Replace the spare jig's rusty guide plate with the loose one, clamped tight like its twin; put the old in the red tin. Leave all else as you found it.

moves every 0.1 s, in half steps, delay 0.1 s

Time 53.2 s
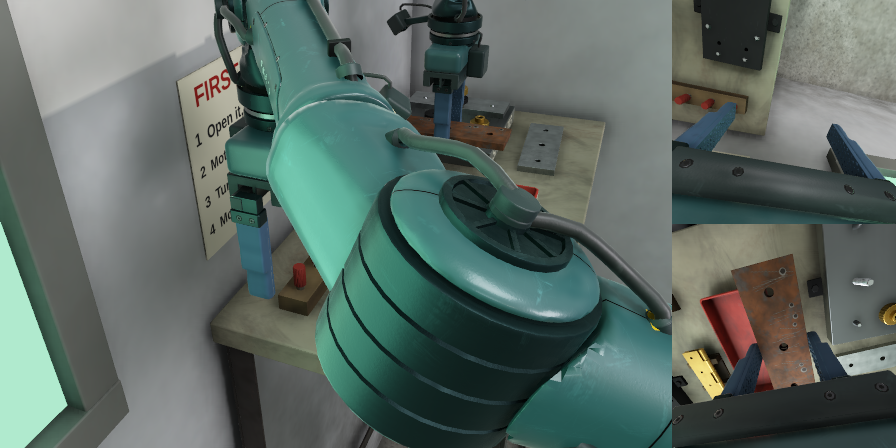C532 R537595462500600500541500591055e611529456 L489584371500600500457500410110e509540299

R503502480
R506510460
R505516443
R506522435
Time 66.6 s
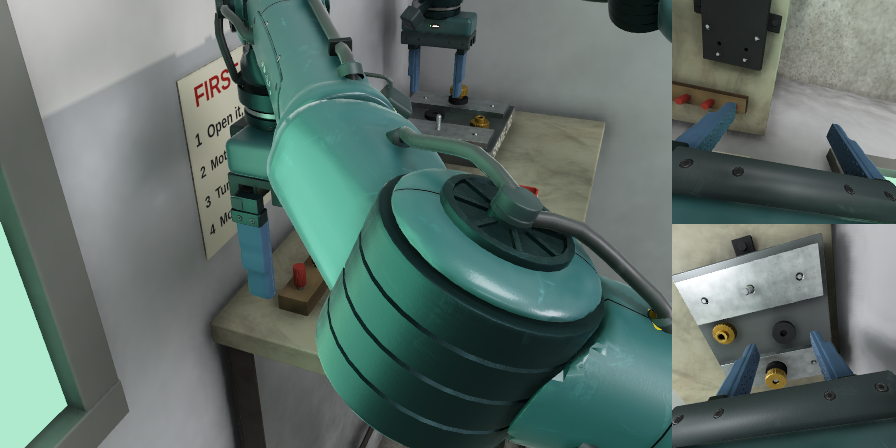C532 R539599509500600500409500541062e594548458 L489584371500600500457500410110e509540299

hold
hold
R503518501500500500482
R503536501
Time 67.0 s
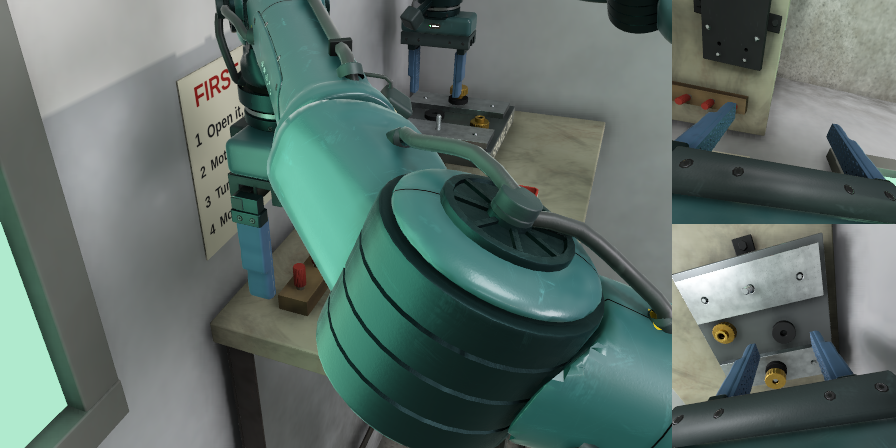C532 R539599509500600500409500541062e595548459 L489584371500600500457500410110e509540299

R504542500e506504506
R500536500e499498498
R500526500e496496497
R500520500
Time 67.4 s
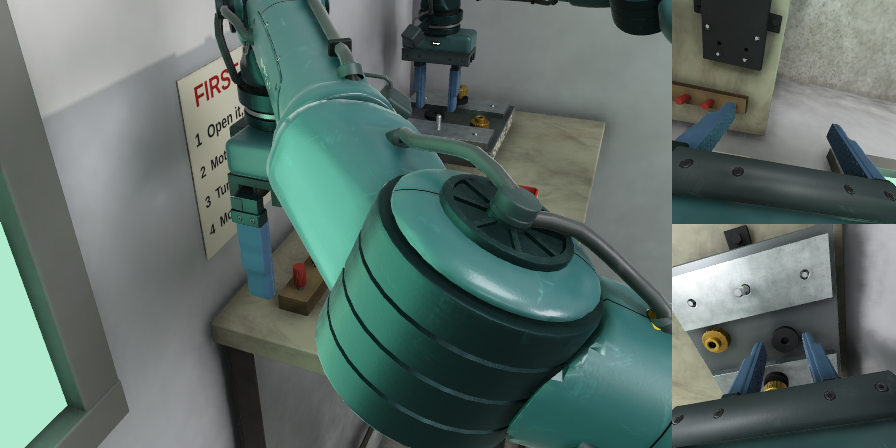C532 R539607509500600500409500541044e595548459 L489584371500600500457500410110e509540299

R500512500
R500506500
hold
hold
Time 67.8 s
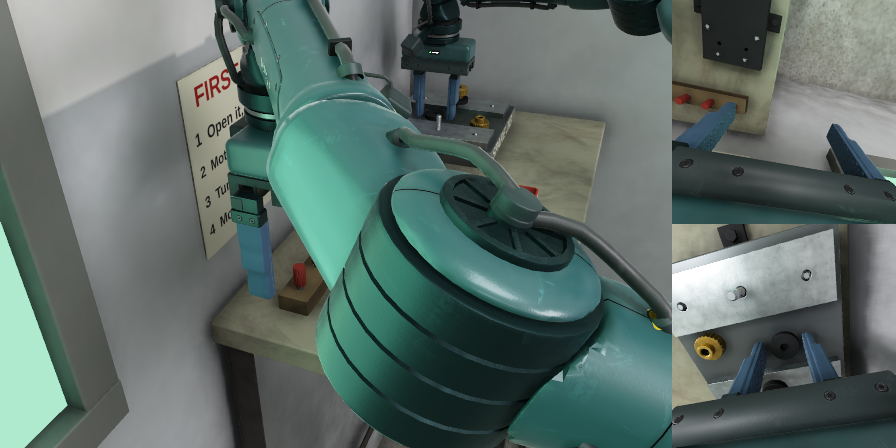C532 R539609509500600500409500541044e595549459 L489584371500600500457500410110e509540299

R500498500500500500460
R500500500500500500460
R500500500500500500460
R500500500500500500466
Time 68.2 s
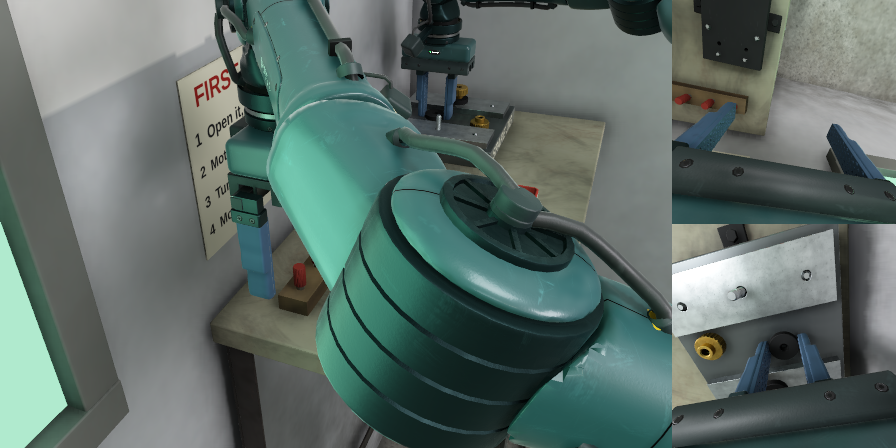C532 R539609509500600500409500541033e595549459 L489584371500600500457500410110e509540299

R500498500
R500482500
R501464497
R497450479
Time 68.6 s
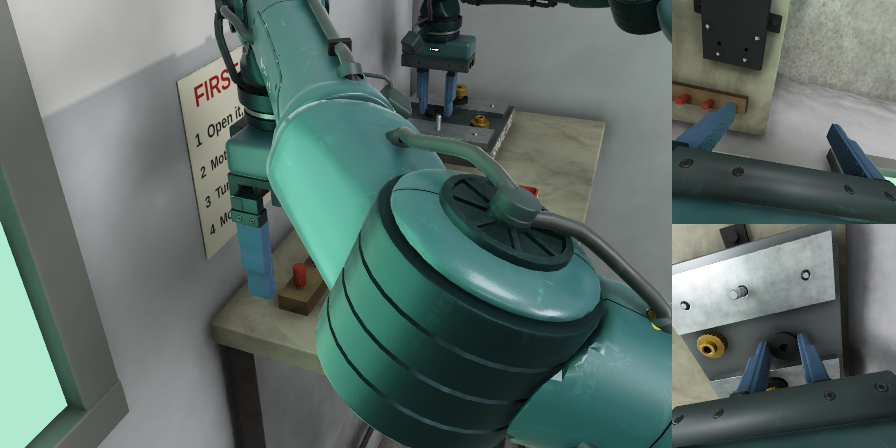C532 R539606509500600500409500541033e595547459 L489584371500600500457500410110e509540299

R497448456
R496466438
R496490429
R496504438
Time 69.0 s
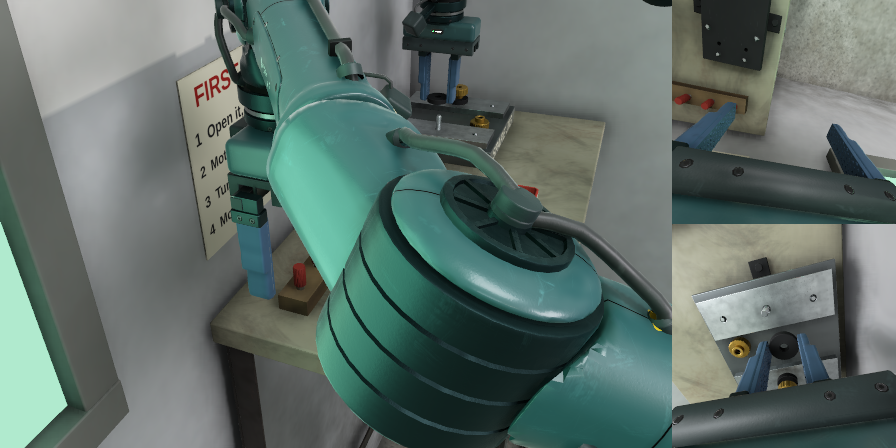C532 R539599498500600501409500541033e603538458 L489584371500600500457500410110e509540299

R498502458
R498500476
hold
R499500498
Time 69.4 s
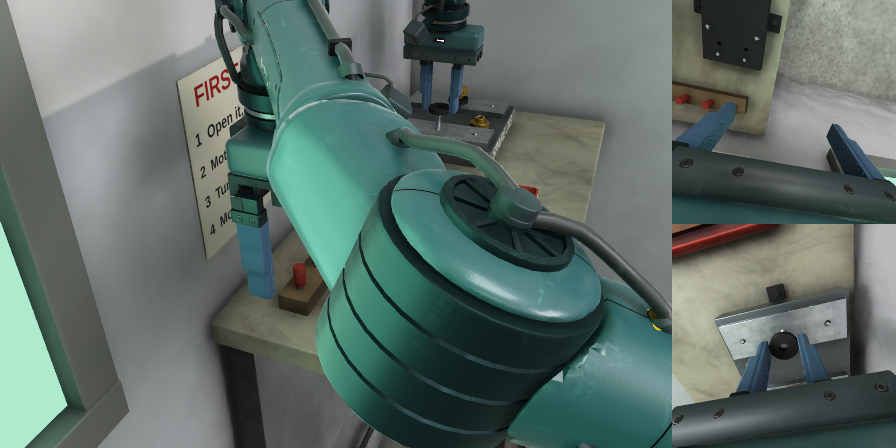C532 R538599492500600500409500541033e605535458 L489584371500600500457500410110e509540299

hold
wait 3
R499502498
R499504498
R500508500
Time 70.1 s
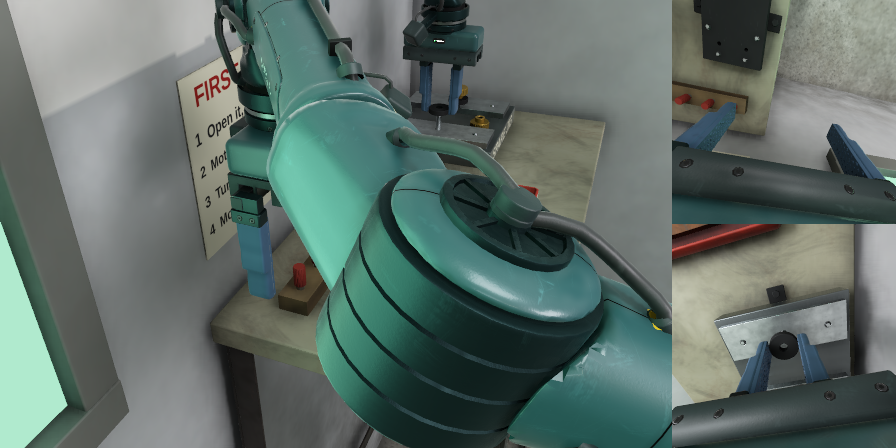C532 R538599491500600500409500541033e605535458 L489584371500600500457500410110e509540299

R500510500
R500512500
R500512500
R500512500
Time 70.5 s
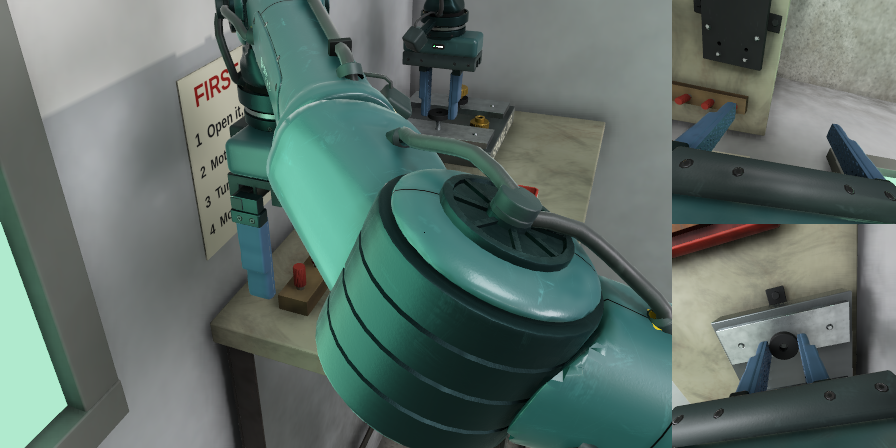C532 R538602491500600500409500541033e605536458 L489584371500600500457500410110e509540299

R500512500
R500512500
R500510500
R500510500
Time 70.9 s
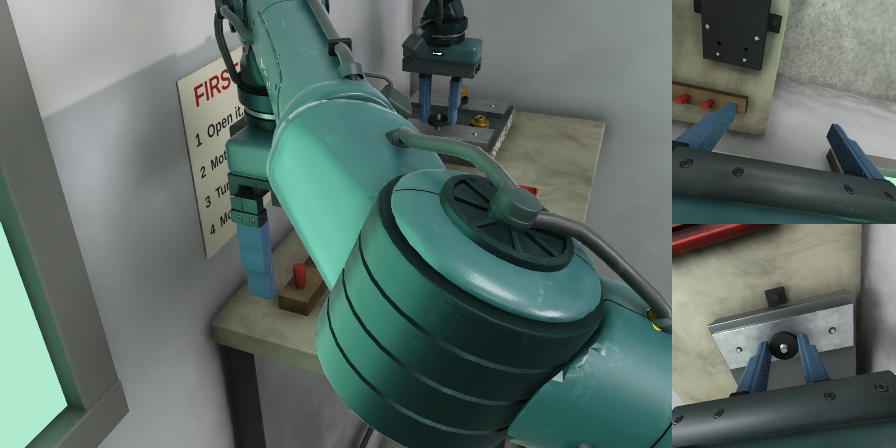C532 R538604491500600500409500541033e605537458 L489584371500600500457500410110e509540299

R500512500
R503512501
R503508501
hold
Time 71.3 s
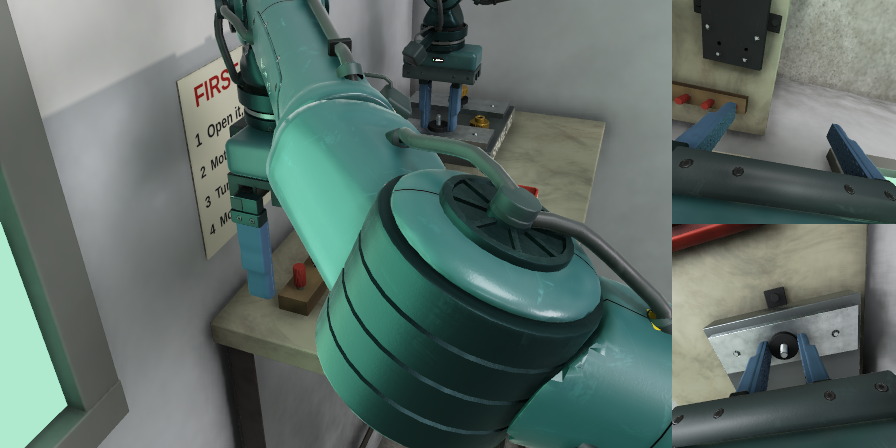C532 R538606491500600500409500541033e605537459 L489584371500600500457500410110e509540299

hold
hold
R500502500500500500511
hold
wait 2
